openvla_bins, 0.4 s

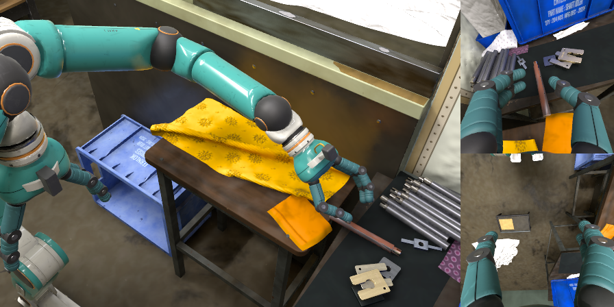R -237 96 627, 0 69 73, 61 -58 54, 126, tips 0 -75 146, 12 74 147, -12 74 147. L 238 99 871, 67 75 -1, -73 64 -24, 37, tips 0 27 146, 12 -27 147, -12 -27 147. Camera 778, 0 -68 -73

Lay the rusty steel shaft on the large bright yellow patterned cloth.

128 128 128 128 128 128 255 128 128 128 128 128 128 128 128 128 130 132 129 128 128 128 66 128 126 127 128 129 129 128 129 129
